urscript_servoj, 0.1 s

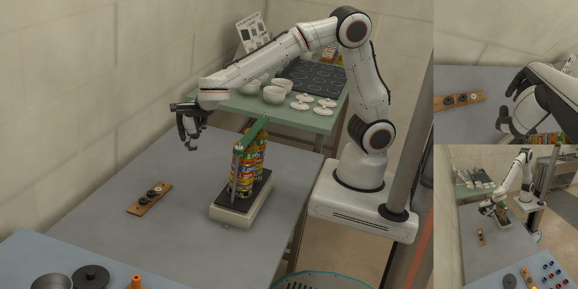R joints -33 19 104 -67 71 85, 608 186 961, 2 -6 -100, 69 -72 6, 12, tips 24 42 155, 24 91 157, 9 61 105, -14 58 93, -30 55 84. Torso joints 493. Base. Camera 60 1488 1688, 29 -84 -45, -93 -37 9
servoj([-0.5768, 0.3313, 1.8133, -1.1729, 1.2367, 1.4901])
rq_move(232)
set_thumb([0.024, 0.042, 0.155])
set_index([0.024, 0.091, 0.157])
set_middle([0.009, 0.061, 0.105])
set_ring([-0.014, 0.058, 0.093])
set_little([-0.030, 0.055, 0.084])
set_torso([0.493])
set_base([0.000, 0.000, 0.0000])

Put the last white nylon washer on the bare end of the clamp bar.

servoj([-0.5281, 0.4363, 1.8047, -1.1984, 1.0588, 1.5793])
set_thumb([0.024, 0.043, 0.155])
set_index([0.025, 0.091, 0.157])
set_middle([0.009, 0.062, 0.105])
